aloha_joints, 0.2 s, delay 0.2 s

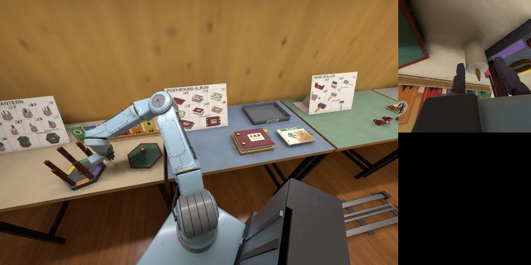R joints -137 -65 -109 104 -102 71 -133, 619 -15 60, 24 -3 -97, 14 99 0, 50. Torso joints 528. Camera -17 114 680, 37 -62 -69, -86 -52 0
[-2.395, -1.129, -1.910, 1.812, -1.776, 1.238, -2.321, 0.69, 0.528]

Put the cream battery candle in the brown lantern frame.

[-2.400, -1.130, -1.911, 1.812, -1.778, 1.237, -2.316, 0.69, 0.528]
